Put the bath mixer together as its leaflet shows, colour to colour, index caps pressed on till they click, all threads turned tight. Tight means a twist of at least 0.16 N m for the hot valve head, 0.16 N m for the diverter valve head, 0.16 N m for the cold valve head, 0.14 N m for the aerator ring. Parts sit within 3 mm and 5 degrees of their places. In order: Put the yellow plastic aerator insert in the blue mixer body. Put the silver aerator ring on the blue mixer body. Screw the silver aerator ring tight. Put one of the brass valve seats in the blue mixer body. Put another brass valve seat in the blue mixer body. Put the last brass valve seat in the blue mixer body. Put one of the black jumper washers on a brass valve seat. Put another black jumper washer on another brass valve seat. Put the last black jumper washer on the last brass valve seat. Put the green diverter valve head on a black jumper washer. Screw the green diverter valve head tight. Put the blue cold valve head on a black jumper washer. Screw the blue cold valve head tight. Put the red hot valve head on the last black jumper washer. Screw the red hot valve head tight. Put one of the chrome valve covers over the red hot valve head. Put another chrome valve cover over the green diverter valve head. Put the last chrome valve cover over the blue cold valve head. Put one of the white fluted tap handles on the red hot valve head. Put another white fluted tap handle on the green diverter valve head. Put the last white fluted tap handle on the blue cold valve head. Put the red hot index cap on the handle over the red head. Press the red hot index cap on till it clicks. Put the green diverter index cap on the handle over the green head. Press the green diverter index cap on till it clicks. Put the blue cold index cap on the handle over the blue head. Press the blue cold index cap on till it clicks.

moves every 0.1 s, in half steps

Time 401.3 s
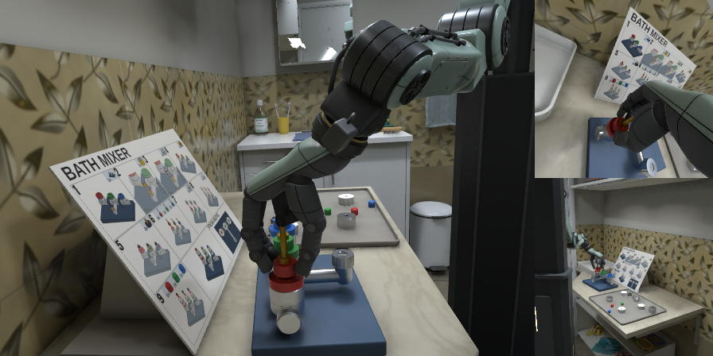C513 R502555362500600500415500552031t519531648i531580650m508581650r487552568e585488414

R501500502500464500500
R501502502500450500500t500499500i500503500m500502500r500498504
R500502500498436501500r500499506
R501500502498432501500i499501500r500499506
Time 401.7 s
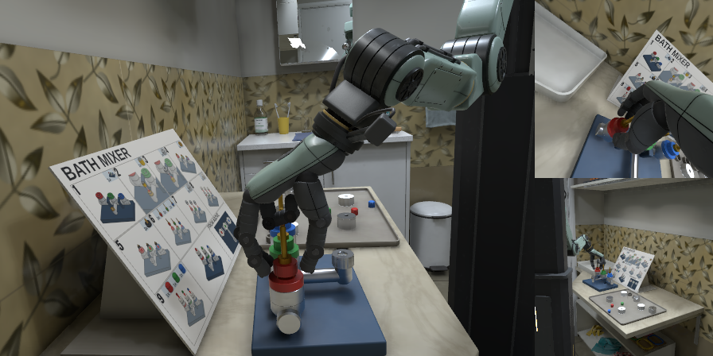C513 R502556362500600500401500513036t519529648i531584650m509583650r487550573e591498424

R501500502500436500500r500499506
R500500500500438500500r500498505
R498502501498440501500r500499504
R498502501497442499500
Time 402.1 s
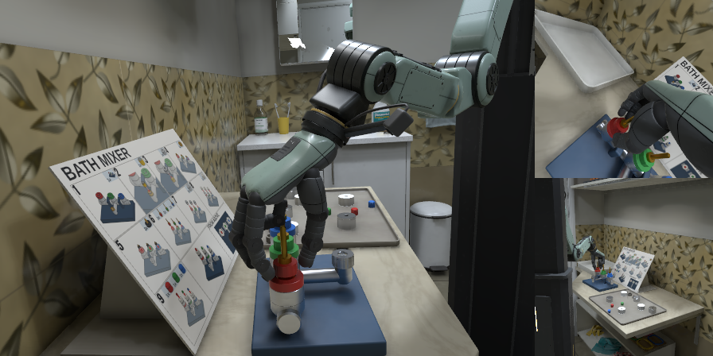C513 R502556362500600501406500466036t519529648i530584650m508584650r487549579e593504433

R500500500499442498500
R500500500499442498500
R500500500497442499500
R500500500497442499500
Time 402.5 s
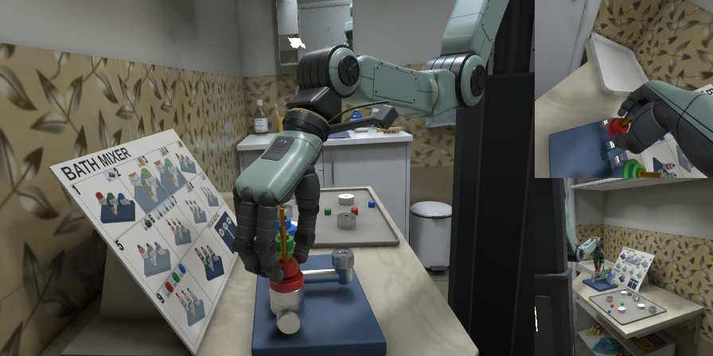C513 R502555362499600500430500429036t519529648i530584650m508584650r487549579e590505438

R499502503499442498500
R498502501499442498500
R500500500499440498500
R500500500499438498500
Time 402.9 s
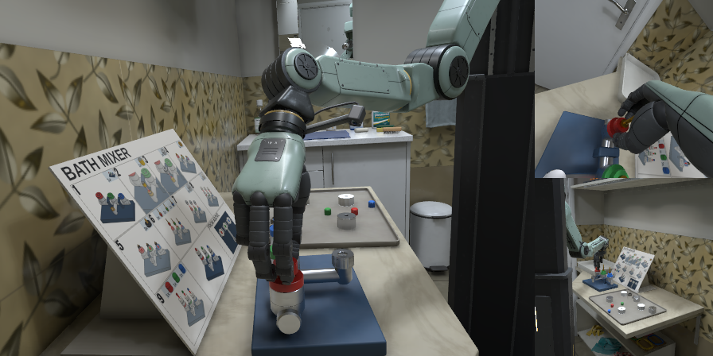C513 R502556362499600500469500405036t519529648i530584650m508584650r487549579e582500438

R500500500499438498500i500498500m500498500
R498498501499448498500t501504500i500495500m500495500
R500498500501460497500t501505500i500494500m500495500
R501500502502464499500i500495500m500496500
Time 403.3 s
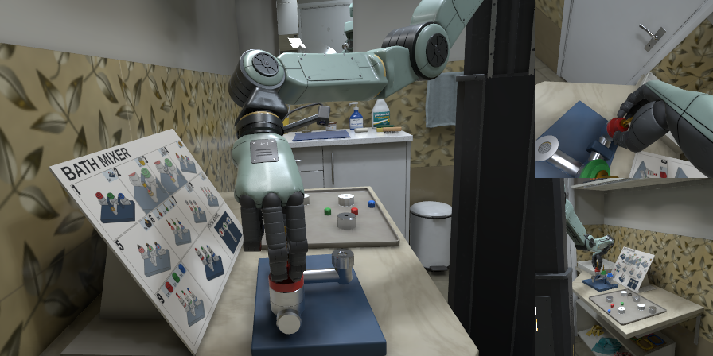C513 R502556362500600500506500400027t520532649i531579650m508579650r487549579e570490435

R500500500500466500500t500501500i500499500m500499500
R500500500500466500500t500504499i500497499m500497499
R500500500500468500500t501510498i499495498m499495498r500500497
R500498500499480498500t501514496i499493498m499493497
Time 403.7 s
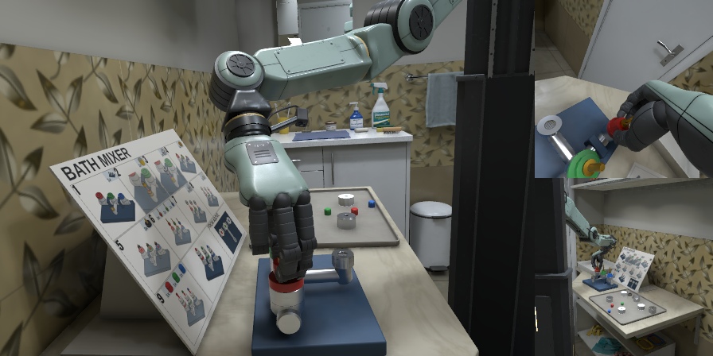C513 R502556362500600500531500405024t520534648i530577650m508577650r487549577e561479431

Rr500500496
Rt500513497i499492498m500493498r500500497
Rr500500497
Rr500500497
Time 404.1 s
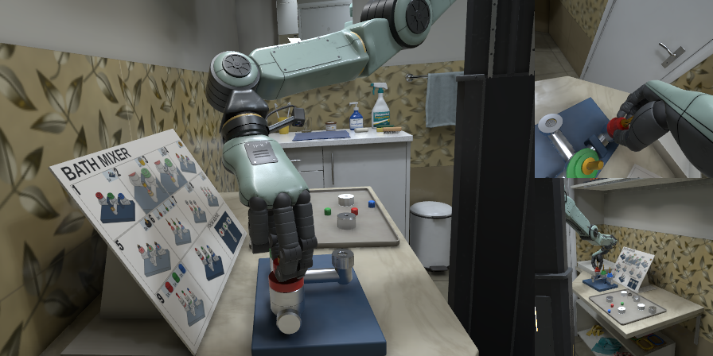C513 R502556362500600500531500405023t520534648i530577650m508576650r487549573e560476430

Rm500494498r500501497
Rt499511497i500494499m500495498r500501497
R502496499t499510497r500501497
Rt499509498i499495499m500496499r500501497
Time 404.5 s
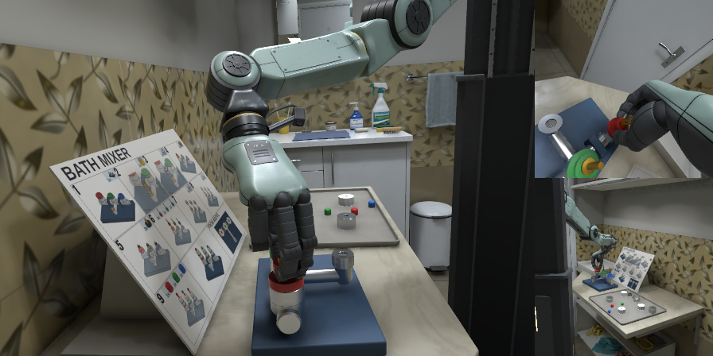C513 R502556362500600500531500405023t520534648i531576650m508576650r487550569e560476430

Rt499508498i499496499
Rt499507498i499497499m500497499r500501499
Rt499506499
R500498500500506500500t500505499i500498499m500498499
R500498500500520500500t500506499
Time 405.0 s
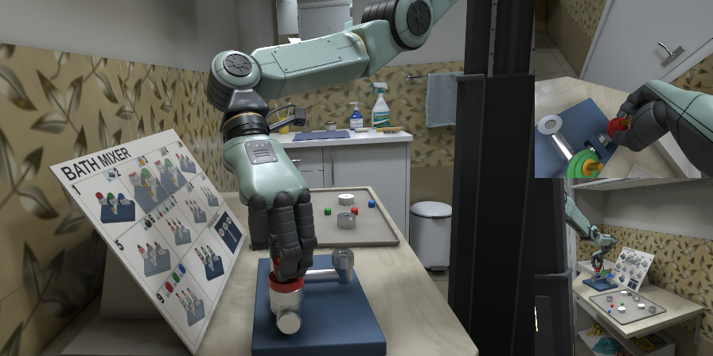C513 R502556362500600500531500405024t519533649i530576650m508576650r487551568e561478430

R501498502501530502500r500500501
R501498502501534502500t500507498
R500498500500534500500t501507498i499497499m500496498
R500498500500534500500t501508498i499495499m500495498r500500499
